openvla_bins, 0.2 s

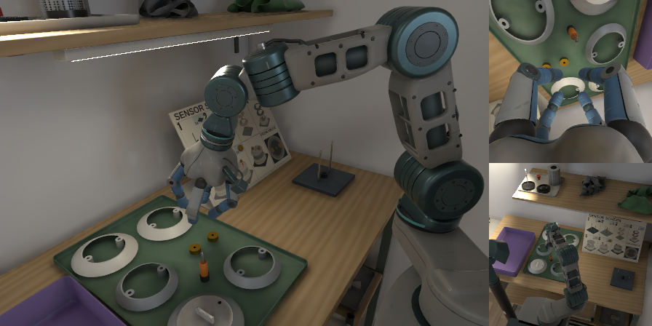R -94 90 672, -27 80 54, -94 -33 3, 44, tips 0 -31 157, 32 0 158, 0 32 158, -32 0 158. Base. Camera 532, -3 -89 -45

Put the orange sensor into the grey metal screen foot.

130 144 116 121 119 95 51 128 129 128 124 128 127 128 124 127 132 128 127 128 128 128
